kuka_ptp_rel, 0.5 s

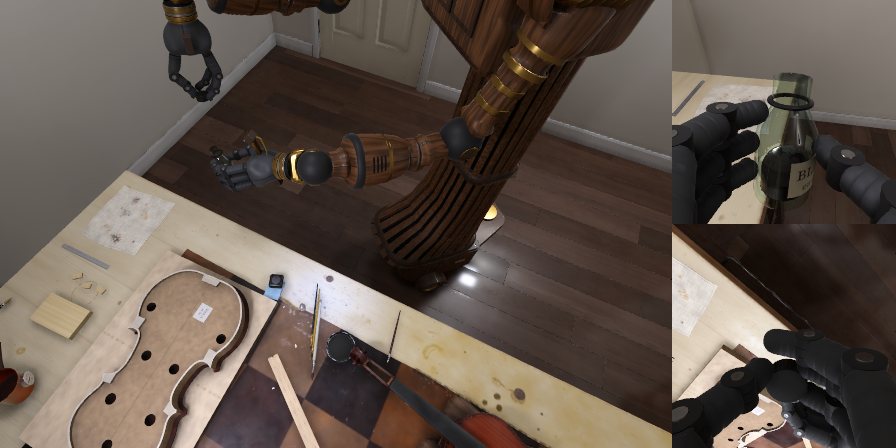R joints 58 -14 55 2 -106 -170, 723 -49 306, 9 19 -98, -99 -3 -10, 15, tips 0 -16 145, 23 -3 142, 0 17 146, -23 16 146. L joints 14 -3 85 50 -41 29, 713 87 195, 80 -53 -28, -58 -81 -9, 34, tips 0 28 145, 23 -19 146, 0 -24 146, -23 -24 146. Torso joints 933. Camera 633 699 847, -15 -50 -85, -95 30 0

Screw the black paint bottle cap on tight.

R: PTP_REL {A1 -0.13, A2 -0.10, A3 0.31, A4 -0.11, A5 -0.16, A6 0.01}
R: GRIP(0.2)
L: PTP_REL {A1 8.02, A2 -3.57, A3 -16.68, A4 23.17, A5 -4.97, A6 -31.87}
L: GRIP(19.6)
